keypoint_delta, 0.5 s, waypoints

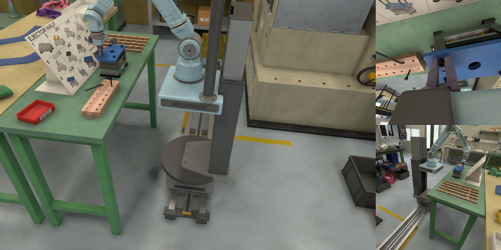R -428 648 1364, 0 100 0, 13 0 99, 12. Base. Camera 1597, 3 63 78, 100 -4 0

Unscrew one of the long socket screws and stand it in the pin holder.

R501435498500499505499499496 B500500500
